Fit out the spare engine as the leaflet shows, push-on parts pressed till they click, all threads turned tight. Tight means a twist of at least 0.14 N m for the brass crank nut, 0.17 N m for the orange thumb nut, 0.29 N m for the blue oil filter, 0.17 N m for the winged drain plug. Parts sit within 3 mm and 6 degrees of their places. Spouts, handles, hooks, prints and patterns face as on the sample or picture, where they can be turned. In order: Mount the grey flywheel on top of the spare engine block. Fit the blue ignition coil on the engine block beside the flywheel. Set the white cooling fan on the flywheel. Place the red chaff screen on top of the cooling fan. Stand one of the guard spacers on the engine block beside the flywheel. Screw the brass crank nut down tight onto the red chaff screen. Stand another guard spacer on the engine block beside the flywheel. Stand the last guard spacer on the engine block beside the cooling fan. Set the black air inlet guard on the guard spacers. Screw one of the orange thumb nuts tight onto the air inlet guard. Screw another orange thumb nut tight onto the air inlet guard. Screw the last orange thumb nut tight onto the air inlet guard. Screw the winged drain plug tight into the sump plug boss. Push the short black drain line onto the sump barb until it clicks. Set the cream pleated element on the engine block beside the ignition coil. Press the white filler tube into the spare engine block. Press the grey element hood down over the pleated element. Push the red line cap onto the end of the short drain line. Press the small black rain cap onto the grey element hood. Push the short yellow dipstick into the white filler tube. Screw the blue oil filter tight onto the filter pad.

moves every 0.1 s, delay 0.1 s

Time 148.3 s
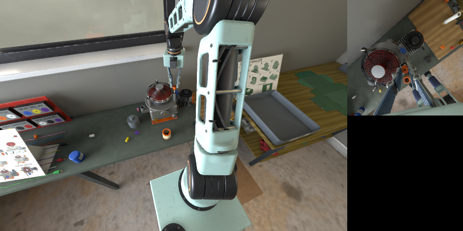C552 R500611393501600499599499487022e520508314

hold
hold
R500501500500500501500
R500503500
R501505500500500501500
R500506500500500501500
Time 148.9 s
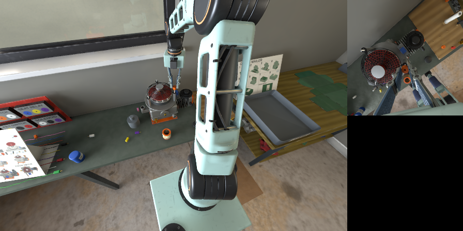C552 R500612393500600499599499487022e521508315

R500506500
R500506500
R500506500
R500506500
R500505500
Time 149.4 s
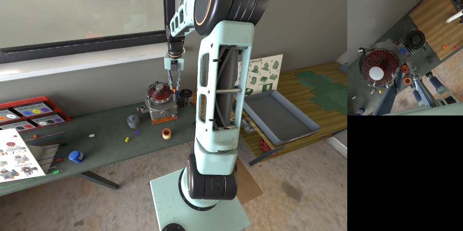C552 R500615393500600499599500487022e521509316

R500505500
R500505500
R500506500
R500500500
hold
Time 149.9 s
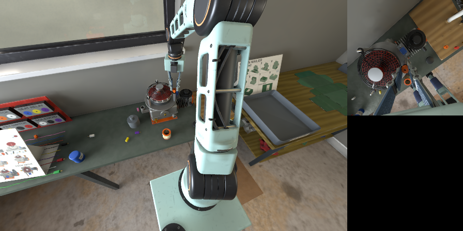C552 R500617393499600500599501487022e521509317

hold
hold
hold
hold
R500501500500522500500
R500501500500545500500
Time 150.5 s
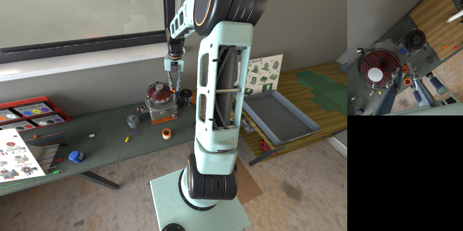C552 R500617393499600500599500487022e521509316

R500501500499553500500
R500501500499553500500
R500501500500552500500
R500501500500552500500
R500501500499553500500
